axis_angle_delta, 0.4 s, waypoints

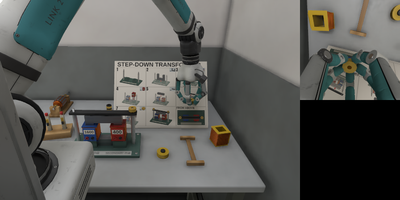R 503 -396 160, 0 -10 -99, 66 75 -8, 22, tips 0 -20 145, 18 -6 145, 11 14 145, -11 15 145, -18 -6 145. Base. Camera -178 -231 486, 90 -1 -43, 0 -100 1

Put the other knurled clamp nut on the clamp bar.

position: -2.0 8.0 3.0; rotation: 0.02 0.02 1.00 28.2; gripper: 0.6; thumb: 0.0 1.5 -0.8; index: -2.1 0.5 -1.3; middle: -1.1 -1.4 -1.1; ring: 1.1 -1.9 -1.3; little: 2.0 0.7 -1.3
base: 0.0 0.0 0.0
